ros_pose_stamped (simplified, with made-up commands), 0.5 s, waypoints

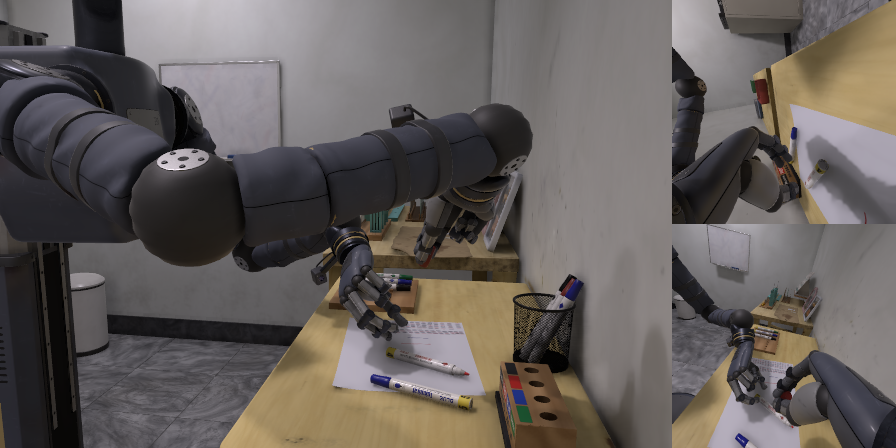R 539 -122 196, -37 27 -89, 29 94 17, 1, tips 15 38 125, 22 48 123, 7 59 125, -10 43 56, -22 42 51. L 501 -32 61, 74 -33 -58, 44 90 4, 28, tips 15 -26 125, 24 -68 125, 6 -68 125, -10 -40 66, -21 -39 60. Base. Camera 473 -866 354, -7 98 -16, 100 7 0
right_pose: {position: {x: 0.5389, y: -0.1219, z: 0.1958}, orientation: {x: -0.128, y: -0.963, z: -0.114, w: 0.207}}
right_gripper: {position: 0.0012}
right_thumb: {thumb_x: 0.0152, thumb_y: 0.0376, thumb_z: 0.1246}
right_index: {index_x: 0.0223, index_y: 0.0482, index_z: 0.1234}
right_middle: {middle_x: 0.0072, middle_y: 0.0594, middle_z: 0.1254}
right_ring: {ring_x: -0.0102, ring_y: 0.0429, ring_z: 0.0560}
right_little: {little_x: -0.0219, little_y: 0.0420, little_z: 0.0506}
left_pose: {position: {x: 0.5014, y: -0.0323, z: 0.0614}, orientation: {x: 0.209, y: 0.865, z: -0.084, w: 0.448}}
left_gripper: {position: 0.0276}
left_thumb: {thumb_x: 0.0151, thumb_y: -0.0255, thumb_z: 0.1247}
left_index: {index_x: 0.0239, index_y: -0.0682, index_z: 0.1254}
left_middle: {middle_x: 0.0064, middle_y: -0.0681, middle_z: 0.1254}
left_ring: {ring_x: -0.0095, ring_y: -0.0401, ring_z: 0.0656}
left_little: {little_x: -0.0214, little_y: -0.0393, little_z: 0.0596}
base: {forward: 0.0000, left: 0.0000, turn_left: 0.000}

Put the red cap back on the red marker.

right_pose: {position: {x: 0.5358, y: -0.1628, z: 0.2430}, orientation: {x: -0.112, y: -0.964, z: -0.072, w: 0.229}}
right_gripper: {position: 0.0000}
right_thumb: {thumb_x: 0.0152, thumb_y: 0.0507, thumb_z: 0.1198}
right_index: {index_x: 0.0223, index_y: 0.0474, index_z: 0.1228}
right_middle: {middle_x: 0.0052, middle_y: 0.0468, middle_z: 0.1199}
right_ring: {ring_x: -0.0103, ring_y: 0.0432, ring_z: 0.0559}
right_little: {little_x: -0.0215, little_y: 0.0420, little_z: 0.0505}
left_pose: {position: {x: 0.5154, y: -0.0359, z: 0.0651}, orientation: {x: 0.260, y: 0.935, z: -0.044, w: 0.237}}
left_gripper: {position: 0.0280}
left_thumb: {thumb_x: 0.0151, thumb_y: -0.0250, thumb_z: 0.1247}
left_index: {index_x: 0.0239, index_y: -0.0684, index_z: 0.1254}
left_middle: {middle_x: 0.0063, middle_y: -0.0685, middle_z: 0.1252}
left_ring: {ring_x: -0.0095, ring_y: -0.0402, ring_z: 0.0652}
left_little: {little_x: -0.0213, little_y: -0.0394, little_z: 0.0598}
